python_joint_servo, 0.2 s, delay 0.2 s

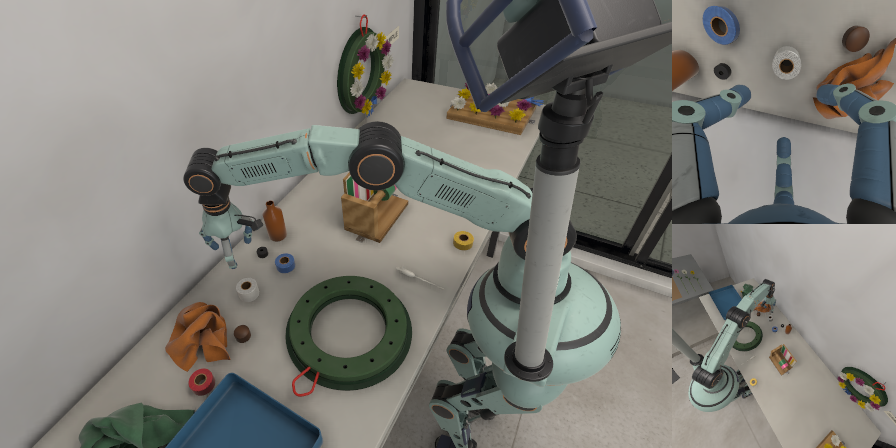R joints -28 49 45 -7 76 -46, 600 302 1035, 8 -2 -100, 26 97 0, 75, tips 0 -45 146, 39 22 146, -39 22 147. Torso joints 285. Base. Camera -65 745 1805, 43 -57 -69, -84 -53 -9
arm.servo_j([-0.489, 0.858, 0.784, -0.122, 1.329, -0.797])
arm.gripper.move(0.075)
arm.move_thumb(0.000, -0.045, 0.146)
arm.move_index(0.039, 0.022, 0.146)
arm.move_middle(-0.039, 0.022, 0.147)
torso.move(0.285)
base.move(0.000, 0.000, 0.000)

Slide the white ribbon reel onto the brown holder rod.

arm.servo_j([-0.486, 0.896, 0.876, -0.127, 1.201, -0.783])
arm.move_thumb(0.000, -0.046, 0.146)
arm.move_index(0.040, 0.022, 0.147)
arm.move_middle(-0.039, 0.023, 0.147)
